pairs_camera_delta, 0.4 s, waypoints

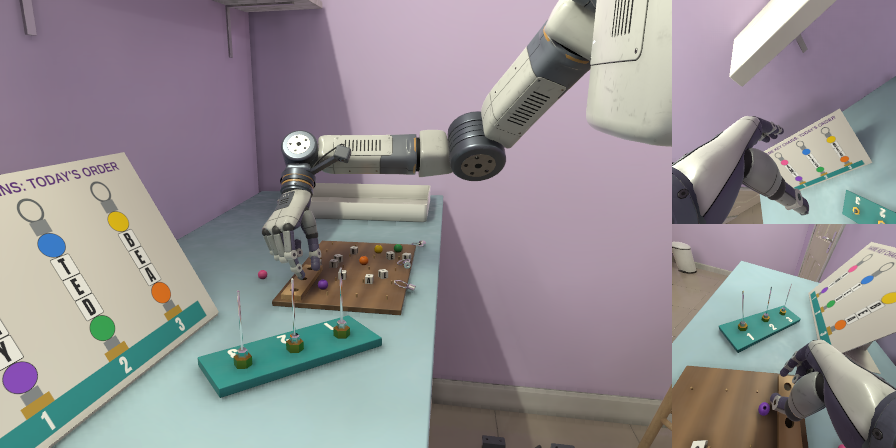R -50 75 899, 30 95 6, -53 22 -82, 16, tips 15 25 124, 16 69 126, 6 43 74, -10 40 66, -21 39 59. L -217 -290 587, 2 97 26, 98 4 -21, 96, tips 15 12 123, 21 -106 124, 4 -106 125, -13 -107 122, -28 -104 102. Camera 364, -2 -97 -26

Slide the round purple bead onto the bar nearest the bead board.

R: position x=+16 y=+4 z=+29 rotation rx=+0.4 ry=-4.5 rz=-1.3 grip=+1 thumb thumb_x=+0 thumb_y=+0 thumb_z=+0 index index_x=+0 index_y=+0 index_z=+0 middle middle_x=+0 middle_y=+0 middle_z=+0 ring ring_x=+0 ring_y=+0 ring_z=+0 little little_x=+0 little_y=+0 little_z=+0 | L: position x=+0 y=+0 z=+0
